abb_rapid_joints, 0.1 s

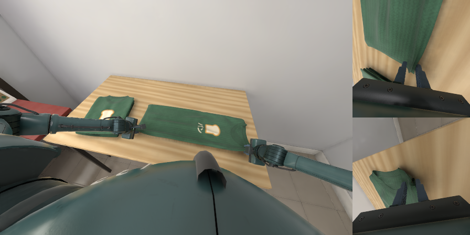R joints 51 61 -94 105 -156 45 -16, 452 -297 30, 51 1 -86, -86 0 -51, 24. L joints 58 63 -104 103 24 -42 -13, 453 335 27, 51 4 -86, -86 0 -51, 24. Torso joints 500. Base. Head 12 50. Camera 105 16 623, 63 13 -77, 21 -98 0
T_ROB_R: MoveAbsJ [51.5,61.4,-94.4,104.8,-155.7,44.5,-15.5], vmax, fine, tool0;
T_ROB_R: g_MoveTo 23.6;
T_ROB_L: MoveAbsJ [58.5,63.5,-103.6,102.7,24.0,-41.6,-12.6], vmax, fine, tool0;
T_ROB_L: g_MoveTo 23.8;
Set_torso [499.8];
Set_base [0.0,0.0,0.0];
Set_head [12.0,50.0];

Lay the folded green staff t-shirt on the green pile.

T_ROB_R: MoveAbsJ [51.3,61.9,-94.3,105.8,-156.0,44.9,-15.2], vmax, fine, tool0;
T_ROB_L: MoveAbsJ [58.8,63.9,-103.7,103.5,24.8,-42.0,-13.1], vmax, fine, tool0;
Set_base [0.2,0.0,0.0];
Set_head [11.9,49.8];
